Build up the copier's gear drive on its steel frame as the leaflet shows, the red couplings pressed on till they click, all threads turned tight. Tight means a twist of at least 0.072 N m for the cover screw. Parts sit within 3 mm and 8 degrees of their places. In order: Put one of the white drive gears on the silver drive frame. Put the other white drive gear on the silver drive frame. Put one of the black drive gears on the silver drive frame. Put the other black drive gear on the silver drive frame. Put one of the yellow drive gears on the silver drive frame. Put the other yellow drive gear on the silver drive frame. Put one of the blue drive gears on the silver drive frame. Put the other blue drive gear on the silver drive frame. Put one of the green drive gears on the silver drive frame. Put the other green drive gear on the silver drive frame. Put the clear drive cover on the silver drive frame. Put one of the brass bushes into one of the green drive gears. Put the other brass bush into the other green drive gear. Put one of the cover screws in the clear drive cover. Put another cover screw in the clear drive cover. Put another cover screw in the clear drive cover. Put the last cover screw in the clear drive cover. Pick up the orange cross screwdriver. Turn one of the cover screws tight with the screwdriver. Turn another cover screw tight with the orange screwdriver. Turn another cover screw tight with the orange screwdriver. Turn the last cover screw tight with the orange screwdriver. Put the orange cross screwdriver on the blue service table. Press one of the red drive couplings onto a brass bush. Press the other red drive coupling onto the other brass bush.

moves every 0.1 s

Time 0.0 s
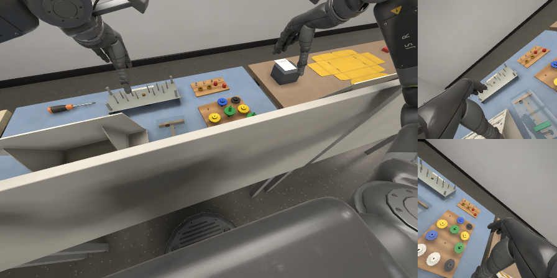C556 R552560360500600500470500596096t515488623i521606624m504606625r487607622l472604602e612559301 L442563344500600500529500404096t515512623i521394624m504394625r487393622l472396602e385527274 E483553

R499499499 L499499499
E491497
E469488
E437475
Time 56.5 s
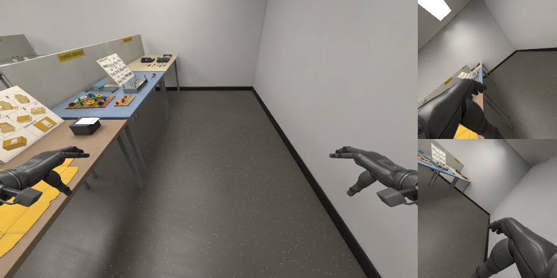C538 R598595329498590543496457590096t515488623i521606624m504606625r487607622l472604602e625588218 L393596330502590543494543410096t515512623i521394624m504394625r487393622l472396602e364588219 E500536

B557500500
B559500501
B562499501
B565499501
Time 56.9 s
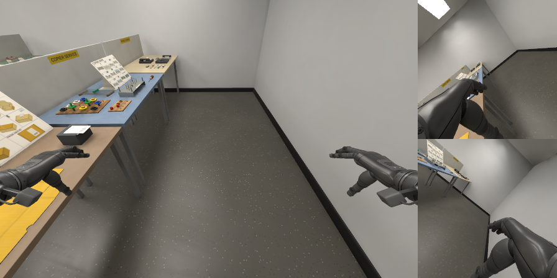C538 R598595329498591542496457590096t515488623i521606624m504606625r487607622l472604602e625588217 L393596330503590543494543410096t515512623i521394624m504394625r487393622l472396602e364588219 E500536

B568500501
B569500501
B570500501
B571500501
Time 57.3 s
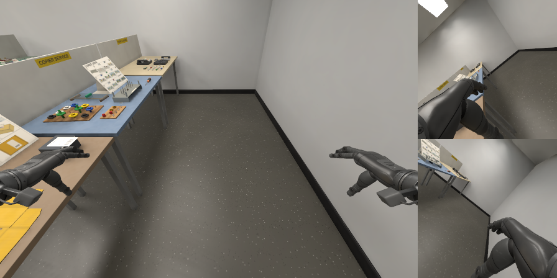C538 R598596328498591542496458590096t515488623i521606624m504606625r487607622l472604602e625588216 L393596330503591542494542410096t515512623i521394624m504394625r487393622l472396602e364588218 E500536

B573500501
B574499500
B574499500
B575500501
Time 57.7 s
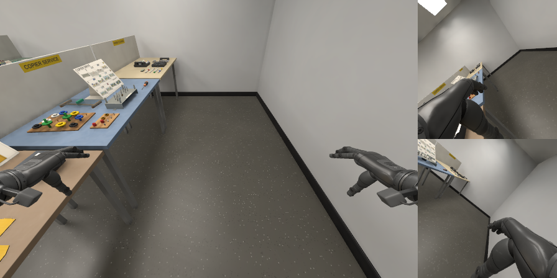C538 R598596328498591542496458590096t515488623i521606624m504606625r487607622l472604602e625588216 L393596330503591542494542410096t515512623i521394624m504394625r487393622l472396602e364588218 E500536

B576500501
B575500501
B576499501
B574499501
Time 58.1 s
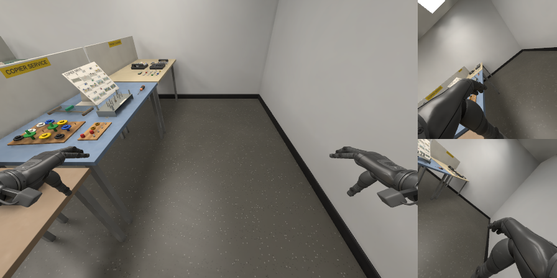C538 R598595328498591542496458590096t515488623i521606624m504606625r487607622l472604602e625588216 L393596330503590542494543410096t515512623i521394624m504394625r487393622l472396602e364588218 E500536

B574500501
B573500501
B571500501
B570500501
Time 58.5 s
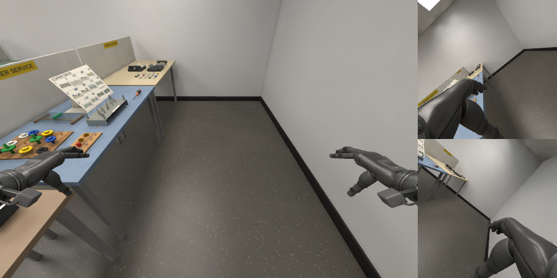C538 R598595328498591542496458590096t515488623i521606624m504606625r487607622l472604602e625588216 L393596330503590542494543410096t515512623i521394624m504394625r487393622l472396602e364588218 E500536

B568500501
B565499501
B563499500
B561500500
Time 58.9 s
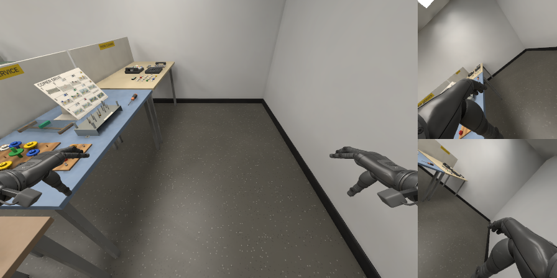C538 R598596328498591542496458591096t515488623i521606624m504606625r487607622l472604602e625588216 L393596330503591542494542410096t515512623i521394624m504394625r487393622l472396602e364588218 E500536

B559500501
B556500501
B553500501
B550500500
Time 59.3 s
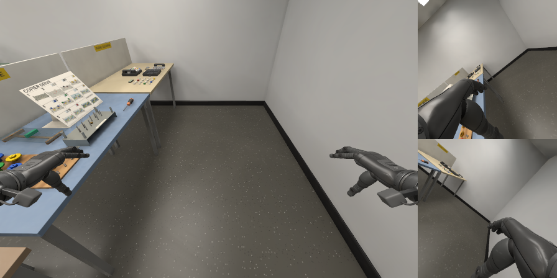C538 R598595328498591542496458590096t515488623i521606624m504606625r487607622l472604602e625588216 L393596330503591542494543410096t515512623i521394624m504394625r487393622l472396602e364588218 E500536

B546499500
B542499500
B539500501
B535500501
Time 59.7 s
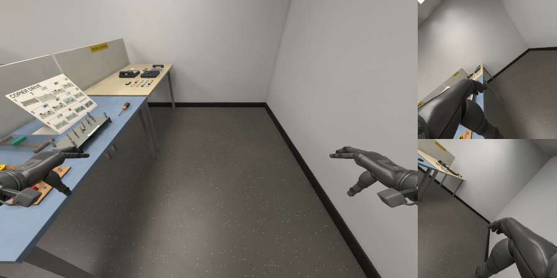C538 R598596328498591542496458590096t515488623i521606624m504606625r487607622l472604602e624588216 L393596330502591542494542410096t515512623i521394624m504394625r487393622l472396602e364588218 E500536

B531500501
B527500500
B523500500
B519500500
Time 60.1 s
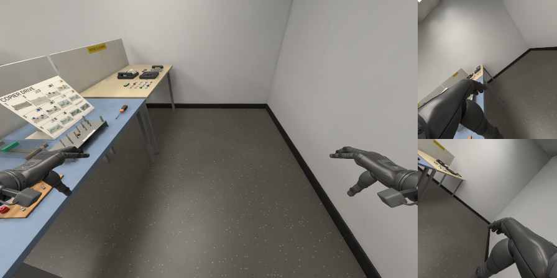C538 R598596328498591542496458591096t515488623i521606624m504606625r487607622l472604602e625588216 L393596330503591542494542410096t515512623i521394624m504394625r487393622l472396602e364588218 E500536

B514500500
B510500500
B506500500
B503500502
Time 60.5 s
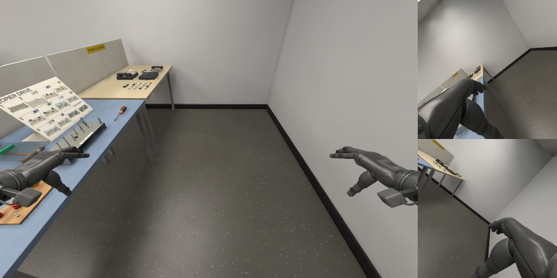C538 R598595328498591542496458590096t515488623i521606624m504606625r487607622l472604602e625588216 L393596330503591542494542410096t515512623i521394624m504394625r487393622l472396602e364588218 E500536

B507500507
B517499515
B528499524
B537499532
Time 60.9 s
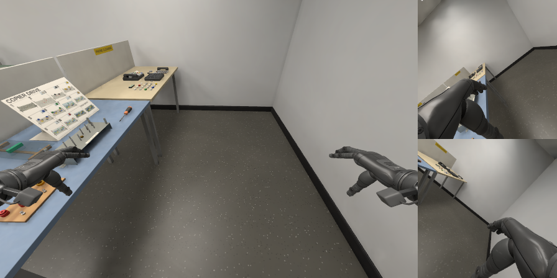C538 R598595330498590543496457590096t515488623i521606624m504606625r487607622l472604602e625588219 L393595331503590543494543410096t515512623i521394624m504394625r487393622l472396602e364588221 E500536

B546500540
B553500546
B558501552
B562501556
